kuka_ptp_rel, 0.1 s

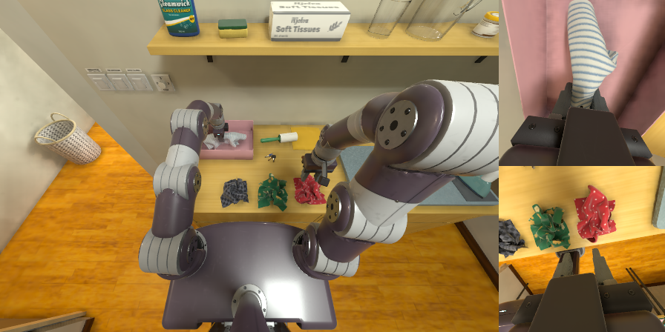R joints 9 15 -14 145 -1 34 -8, 319 -230 1083, 0 -1 -100, 0 -100 1, 40. L joints -4 66 -1 63 -2 39 -85, 651 153 946, 23 0 -97, -97 0 -23, 36. Torso joints 778. Base. Head 0 57. Camera 14 0 1640, 54 0 -84, 0 -100 0

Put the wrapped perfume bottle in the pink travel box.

L: PTP_REL {A1 -0.03, A2 -0.21, A3 0.37, A4 0.59, A5 0.02, A6 -0.22, A7 0.01}
L: GRIP(27.9)
